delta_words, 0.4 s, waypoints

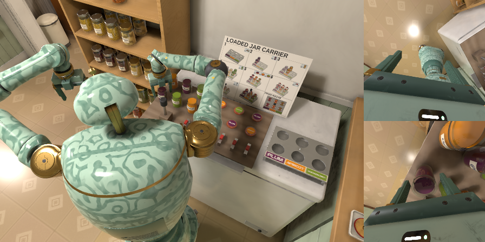R -140 894 861, 0 100 -1, 96 0 28, 76. L -468 720 685, 0 100 0, 99 0 15, 110. Base. Camera 968, -3 80 60, 100 4 0

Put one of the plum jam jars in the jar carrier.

R near 1 close 38 L right 0 B500500500
